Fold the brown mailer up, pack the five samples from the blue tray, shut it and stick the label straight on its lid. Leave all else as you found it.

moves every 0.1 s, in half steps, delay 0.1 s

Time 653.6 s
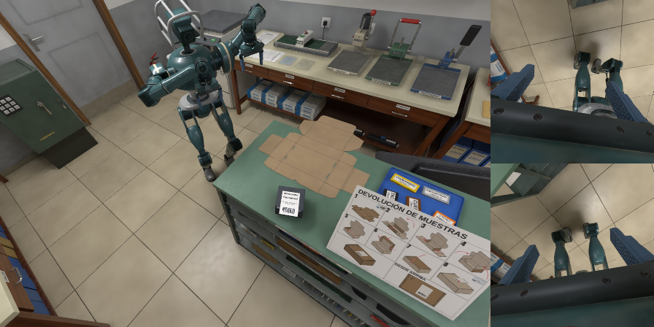C550 R436669504500600500413500450110e367639486 L493655566500600500413500450110e505609640

R500458500e500458500 L500458500e500458500
R500458500e500458500 L500458500e500458500
R500458500e500458500 L500458500e500458500
R500458500e500458500 L500458500e500458500
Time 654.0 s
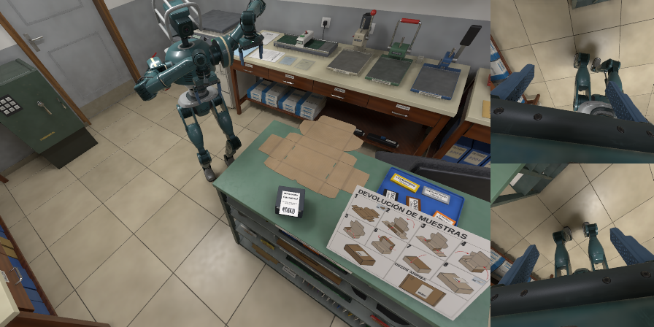C550 R436660504500600500413500450110e367630486 L493646566500600500413500450110e505600640

R500460500e500458500 L500460500e500460500
R500466500e498462500 L500466500e502462500
R500474500e498468498 L500476500e504466500
L500488500
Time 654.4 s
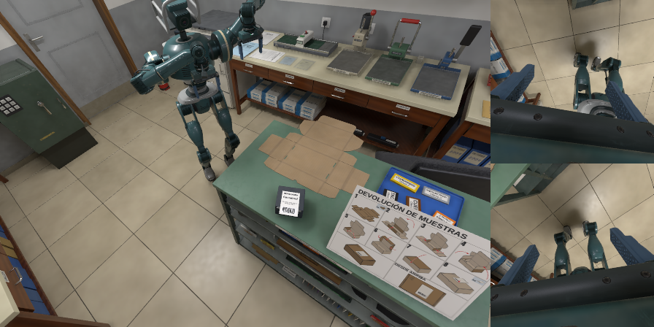C550 R436653504500600500413500450110e367622486 L493639566500600500413500450110e505592640

R500496500 L500496500
hold
hold
hold
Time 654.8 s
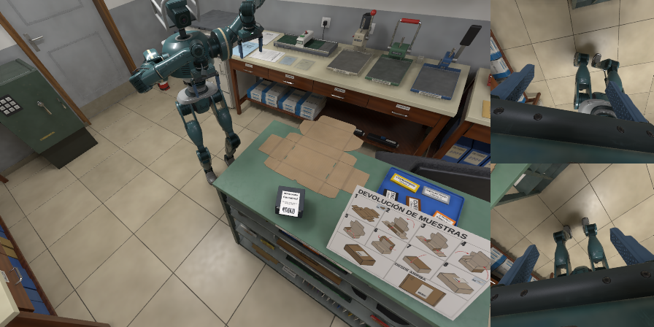C550 R436653504500600500413500450110e367621486 L493639566500600500413500450110e505591640

hold
B504500504
B514500516
B528499531
B542499545
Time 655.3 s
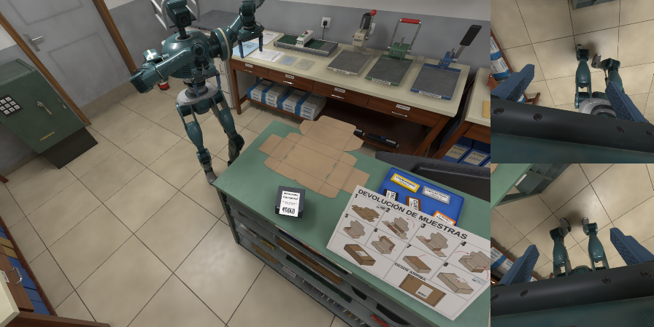C550 R443653502500600500416500446110e375621480 L497639566501600500415500447110e506591640

B552500556
B559501564
B562501568
B561501567
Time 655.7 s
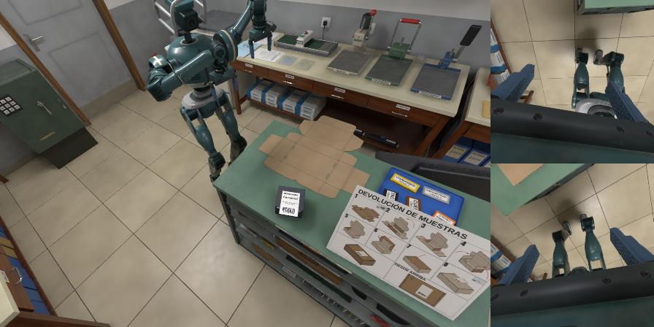C550 R469653492500600500425500434110e410621458 L512639564500600500425500434110e509591639

B555500561
B547500552
B536500541
B524500526
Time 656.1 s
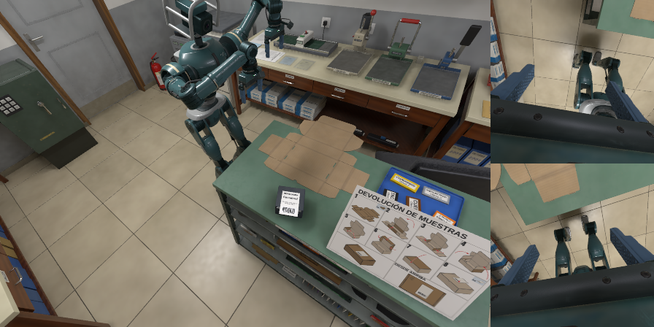C550 R498653487499600500438500422110e443621444 L528639565500600500437500422110e512591639

B510500511
hold
R496498501
hold
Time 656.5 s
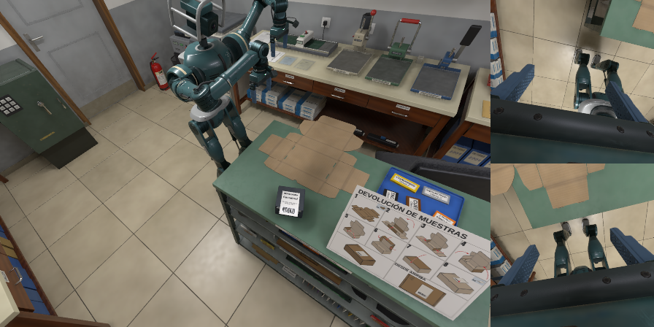C550 R503653487499600500440500420110e447621443 L531639566500600500440500420110e513591639

hold
hold
hold
hold
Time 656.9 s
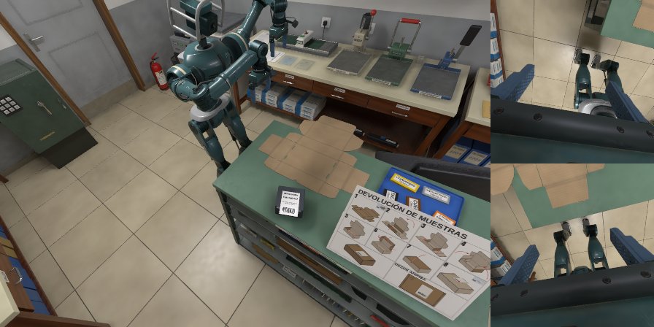C550 R503653487500600500440500420110e447621443 L531639566500600500440500420110e513591639

hold
L500502498498498502500
L497504496494494503500
L495506491489490507500
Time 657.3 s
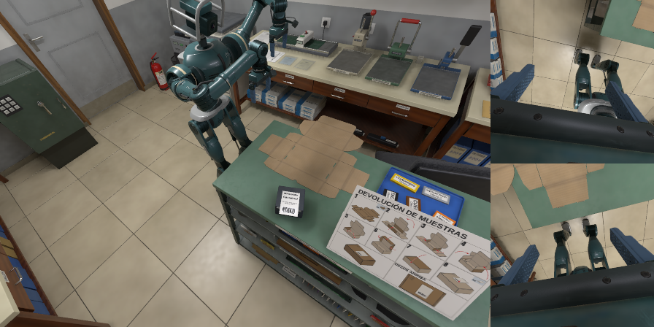C550 R504653487500600500440500420110e447621443 L531639566499600498442498419110e513592640

L494506487487486510500e499510512
L492506485482482514500e496512516
L489506478478476517500e498518520
L487506474473472523500e499524522
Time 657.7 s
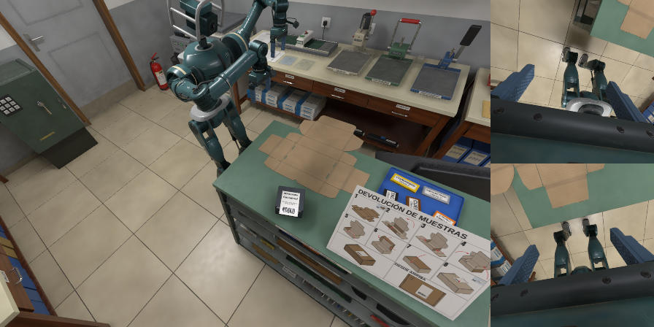C550 R504653487500600500440500420110e447621443 L529641562491598484454482413110e513595643

L488504470471468527500e501528524
L488500466468464532500e503532527
L487496460467460538500e505538527
L489488456464456544500e503542527
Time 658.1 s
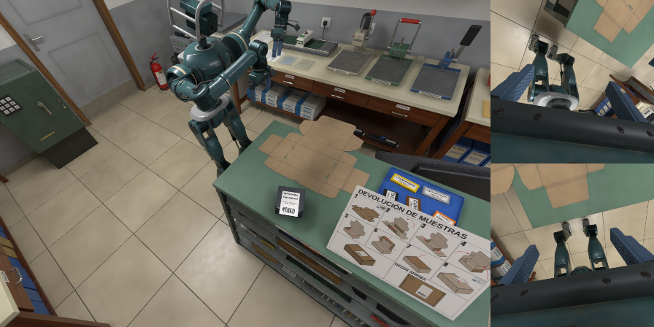C550 R504653487500600500440500420110e447621443 L526641555476588458486454412110e513601648

L494480453463452552500e505548529
L500472452463450558500e507554527
L506466450462450566500e509558525
L514460451463448574500e509562521
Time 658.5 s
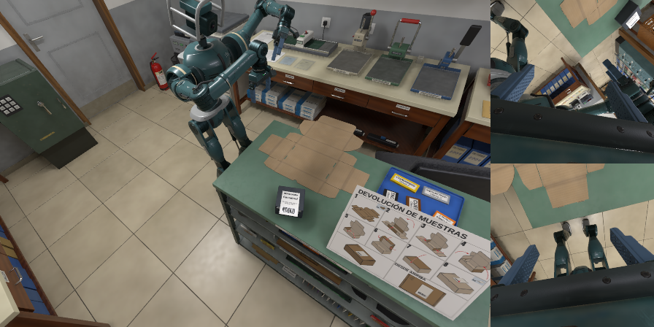C550 R504653487500600500440500420110e447621443 L526635545466559426540438433110e514612654

L526456455466448584500e512566518
L535458458467452593500
L547462461468454599500
L555472462473458607500e523570497
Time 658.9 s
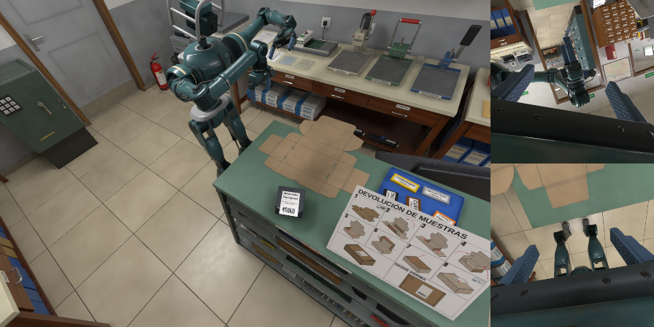C550 R504653487500600500440500420110e447621443 L532628537472521406587464466110e517626657

L561486463476462616500e529578490
L565506462479468622500
L562528457484474627500
L554556450492478632500
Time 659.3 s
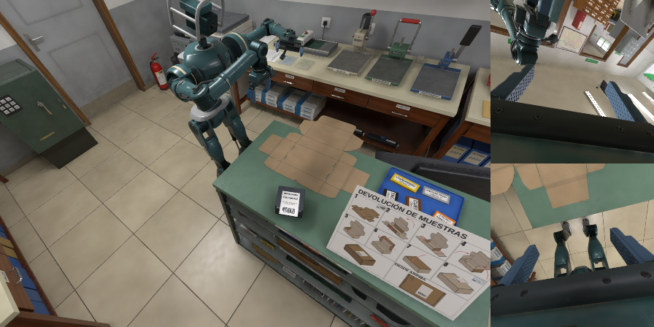C550 R504653487500600500440500420110e447621443 L547628528500487401583555493110e524643653

L541578443497482637500
L526598435505484642500
L512612435509486640500
L501616440514486633500
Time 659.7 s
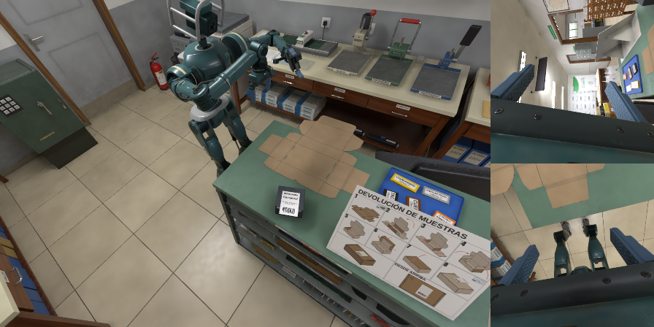C550 R504653487500600500440500420110e447621443 L553647515522500402496600499110e532655642

L494612447515484623500e531536441
L491600455516480615500e529522443
L495590461515474607500e527514445
L496582467516470601500e525510445
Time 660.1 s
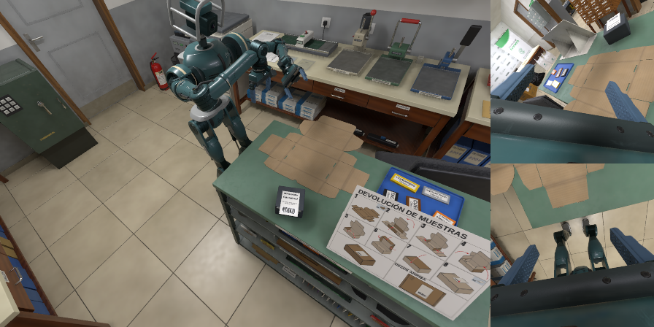C550 R504653487500600500440500420110e447621443 L551668506523527407427568502110e538661630

L497574471515466594500e523506446
L497568475515462591500e520502448
L494562479518458585500e520496448
L494558483518456581500e518494450
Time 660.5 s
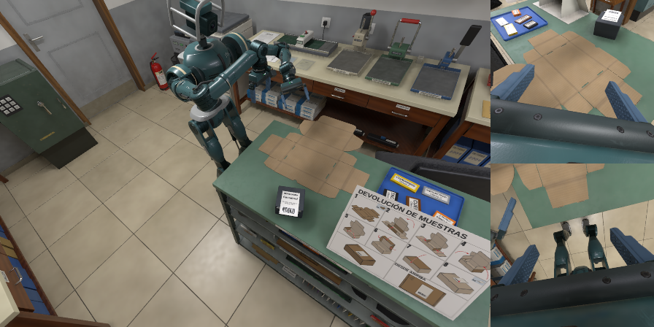C550 R504653487500600500440500420110e447621443 L551683500519552417402507481110e543661618

L492554487519452575500e516494450
L491548491520450569500e514490451
L489544493522448563500e512490449
L487540494523448559500e510490451
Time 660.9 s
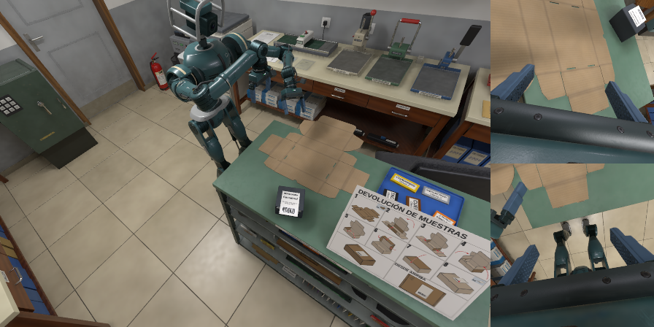C550 R504653487500600500440500420110e447621443 L548696497513574434429460441110e546660608

L484536498524446553500e510486453
L484532502526446548500e508484451
L483526504525446543500e507478457
L485522506526446537500e505480458
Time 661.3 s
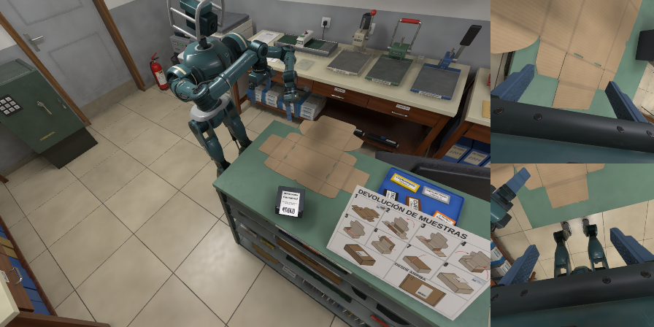C550 R504653487499600500440500420110e447621443 L545702497507587451469455416110e548656598

L487518508526448531500e503482458
L485514510527448527500e503480462
L487510510525450523500e501480460
L489506511524452519500e500480466
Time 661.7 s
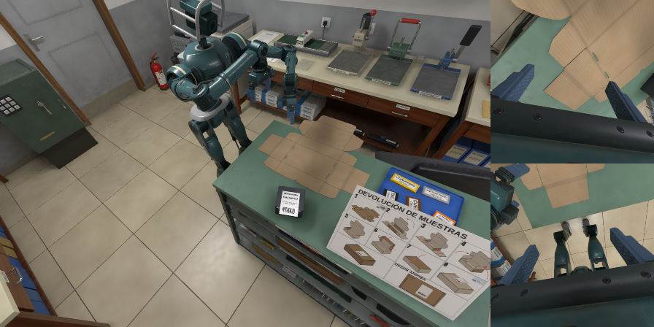C550 R504653487499600500440500420110e447621443 L542706500501596472519473406110e548652589

L491504511522454515500e500478470
L490502513523456511500e498482468
L492500513523458509500e497482471
L493498511519462506500e497482473
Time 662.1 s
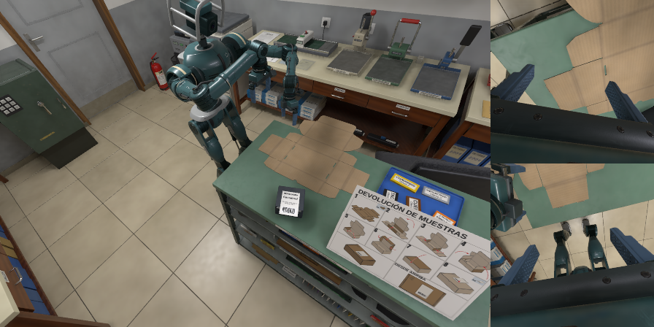C550 R504653487500600500440500420110e447621443 L540706502499599487548489413110e548648583

L495496509518464504500e497482475
L495494509516468502500e497484477
L495494509516472502500e496486479
L495494507514476500500
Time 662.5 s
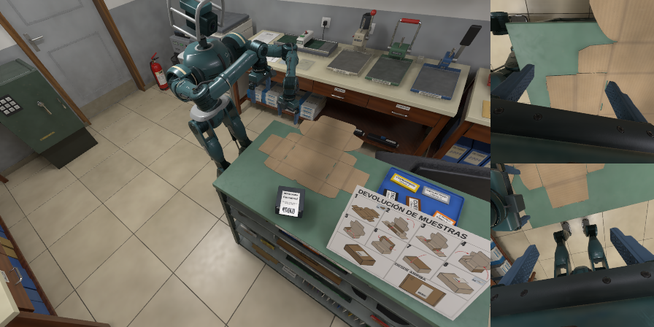C550 R504653487500600500440500420110e447621443 L539705504498600501570502429110e547645578

L497496508510478499500
L497496506508482499500
L500496504508486499500
L500496504506490499500
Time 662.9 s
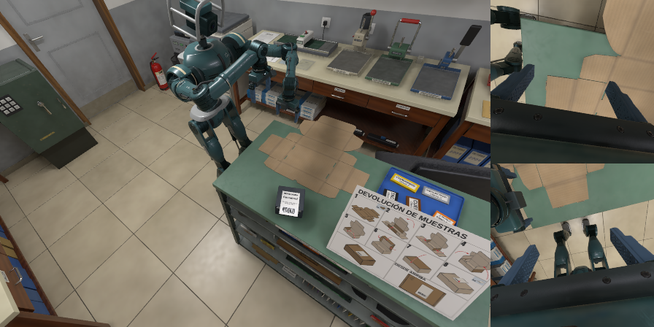C550 R504653487500600500440500420110e447621443 L538704505499600508579506439110e547644575

L500498502502494500500e500490498
hold
hold
hold
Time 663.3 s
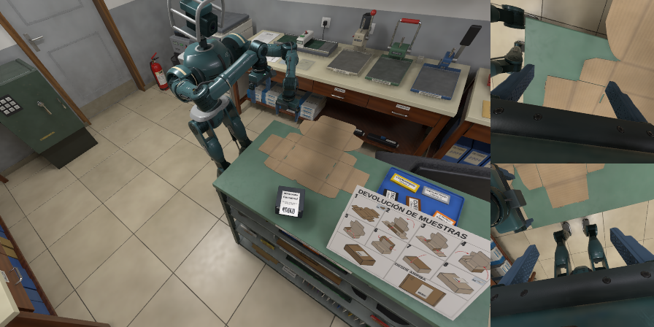C550 R504653487500600500440500420110e447622443 L538704506498600509581507442110e547642575

hold
hold
R502502502502500500500
R503502506506502499500
R506504515510504497500
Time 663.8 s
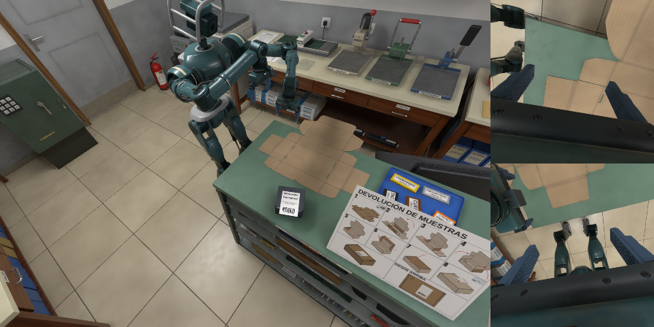C550 R504653488500600501440501420110e447622443 L538704506498600509581507442110e547642575

R507506521517506496500
R510506529523508497500e497514494
R516506536531510496500e497514494
R519504543537512494500e495520491
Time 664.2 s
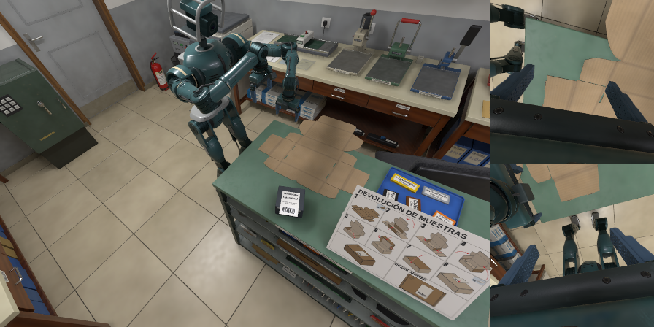C550 R506654494503598518436516425110e447625442 L538704506498600509581507442110e547642575

R522498547543516495500e497528492
R524490551547520496500e493532489
R528482552553524496500e493534489
R534474551559528499500e491536489
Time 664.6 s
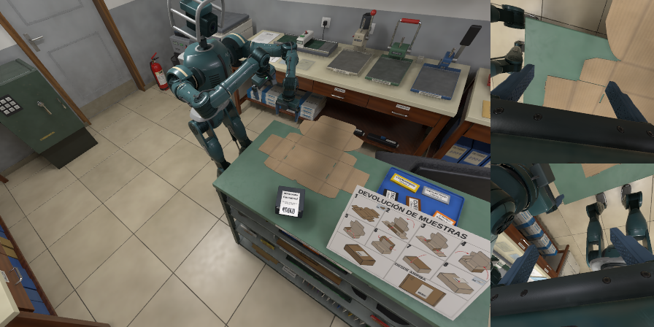C550 R511653505511586549427540445110e446632440 L538704506498600509581507442110e547642575

R539464545564532502500e489540489
R544450538570536505500e487544488
R547440524574538507500e485546488
R554432505577542509500e485546490
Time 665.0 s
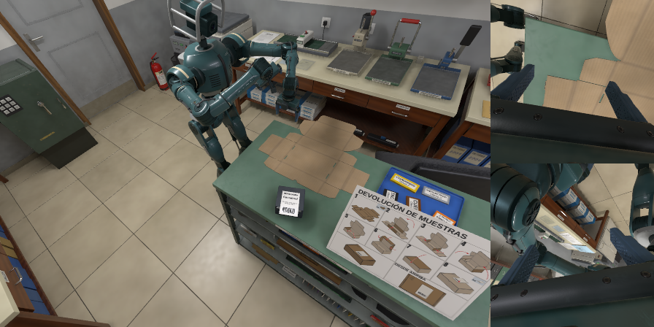C550 R521642513525553581416554491110e443640438 L538704506498600509581507442110e547642575

R560428483581544512500e479550489
R566426458585548516500e477554491
R569432430588550521500e477554493
R572442406592550523500e474554495
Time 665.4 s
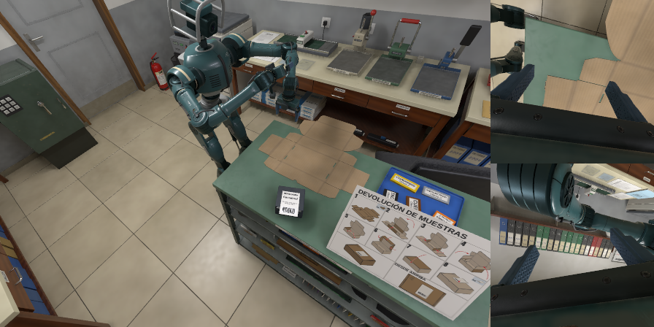C550 R532629507548511587416536542110e439651436 L538704506498600509581507442110e547642575

R576458388595548528500e484554502
R582482387599546534500e497550510
R590510392602542539500
R591540396604538543500
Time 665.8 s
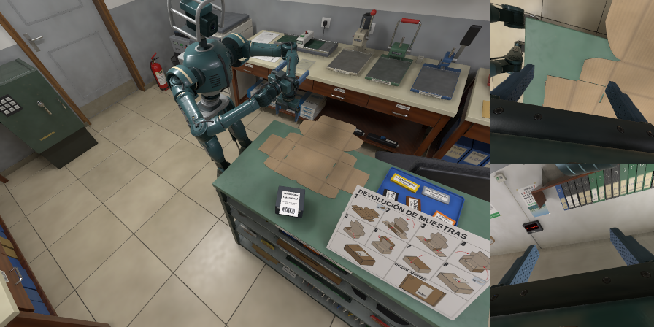C550 R550622484577473558437474573110e438661438 L538704506498600509581507442110e547642575

R586570394603538545500
R576596403603538547500
R571606430603534547500
R568602470601530549500
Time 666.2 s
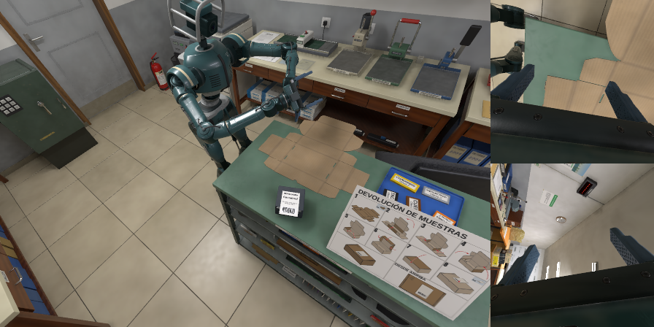C550 R567638462597477512474411539110e443668444 L538704506498600509581507442110e547642575

R564602506596526552500
R550604532590526555500
R531610544582528556500e558470539
R506612535574532557500e543466529
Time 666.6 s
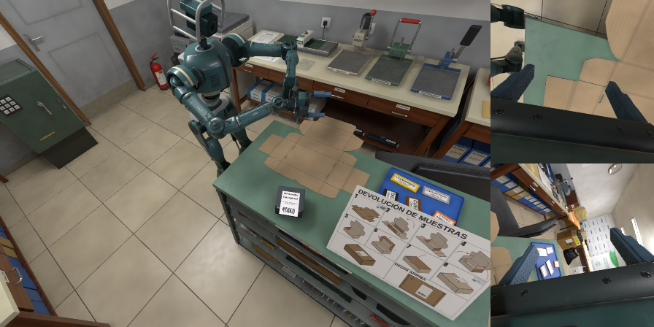C550 R579661464598517489513405472110e455665452 L538704506498600509581507442110e547642575

R480612498568540557500e528468518
R457608456564550552500e512468501
R440596432561556548500e501470490
R430582429555560543500e496474487
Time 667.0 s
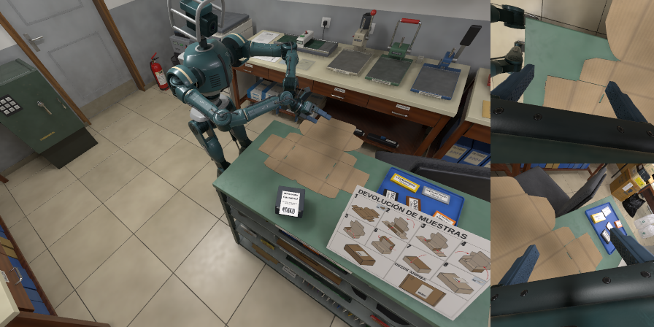C550 R574684461577561480527441424110e459658453 L538704506498600509581507442110e547642575

R427568439550560538500e495478489
R428554449544556536500e493474489
R428542459539552531500e495480489
R433530468533548528500e495482491
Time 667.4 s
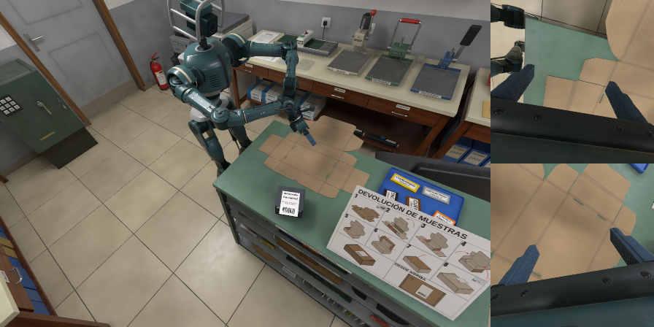C550 R557699448544588481497480402110e457654450 L538704506498600509581507442110e547642575

R440522477529544526500e497480494
R448514482525538523500e499482496
R455510486520532519500e499490496
R463506491516526516500e498492498
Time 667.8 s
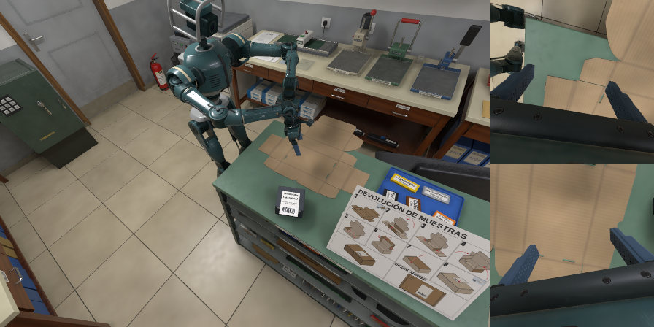C550 R546702444525596488473495404110e457650449 L538704506498600509581507442110e547642575

R472504495513520512500e500494498
R480502496507514509500e498492498
R488502499503508504500
hold
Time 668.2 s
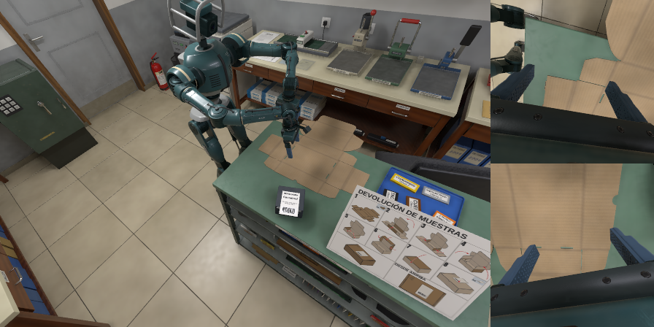C550 R540703443516598493460500408110e456649448 L538704506498600509581507442110e547643575

R500498500
hold
hold
R498512498500502500495 L498512498502500500460
R499524494 L497524494502500500460
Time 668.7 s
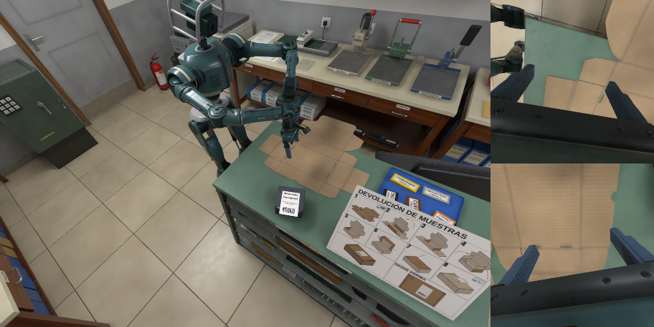C550 R540704443516598493459500409109e456649448 L538705506498600510581507442110e546643575

R497530492 L497530492500500500460
R497530494 L497528492500500500460
R497528494 L497528494500500500460
R497528492500502502500 L497528494500500500460
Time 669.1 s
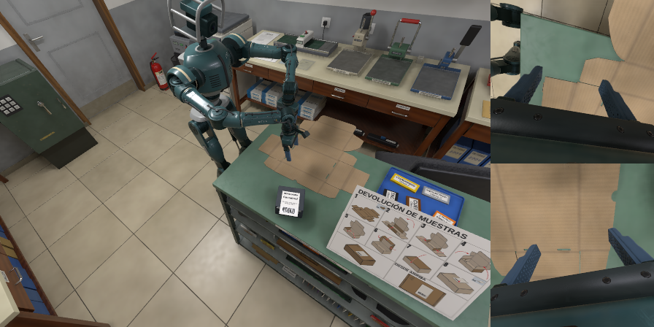C550 R540709441516598493459500409105e456653448 L537710504498599510581508442078e546646572

R499528494 L497528494500500500460
R499528494 L497528494500500498460
R497528494 L497528494500500498460
R497528494500502500500 L497528494500500500460
